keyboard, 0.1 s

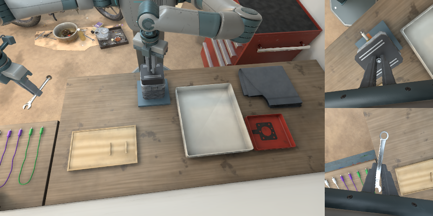R -513 586 356, 0 100 0, 95 0 -31, 13. L -36 598 493, 0 100 0, 92 0 -40, 12. Base. Camera 813, 2 90 44, 100 -2 0

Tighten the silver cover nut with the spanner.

R> x13 L> x12
